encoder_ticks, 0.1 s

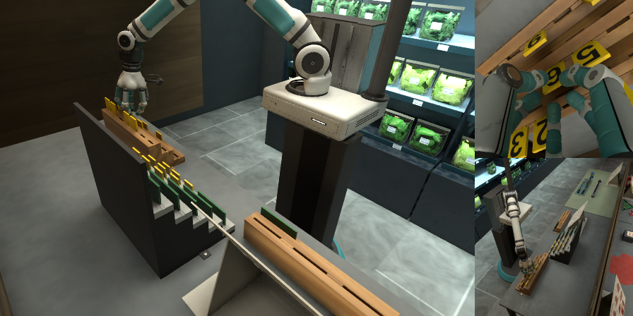R joints 50 42 86 8 48 -56, 484 -469 137, 14 0 -99, 99 0 14, 31, tips 0 -23 147, 22 -7 146, 14 19 147, -14 20 147, -23 -8 146. Torso joints 748. Base. Camera 925 573 627, -58 -61 -55, -74 68 3
2621,2523,3024,2143,2593,1416,31,0,-23,147,22,-7,146,14,19,147,-14,20,147,-23,-8,146,748,0,0,2048

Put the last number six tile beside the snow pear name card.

2621,2526,3024,2143,2590,1415,32,0,-24,146,22,-7,146,14,19,147,-15,20,147,-23,-8,146,748,0,0,2048
